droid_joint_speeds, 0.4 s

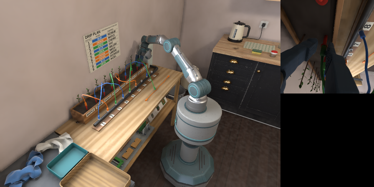R joints 44 52 55 26 81 -108, 605 -396 139, 21 40 -89, -85 52 3, 24. Torso joints 92. Base. Camera 170 1177 1001, 21 -78 -60, -97 -25 -1

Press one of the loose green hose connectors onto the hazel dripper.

[0.07, -0.01, -0.03, -0.01, 0.06, -0.02, 0.73, 0.000, 0.000, 0.000, 0.000]
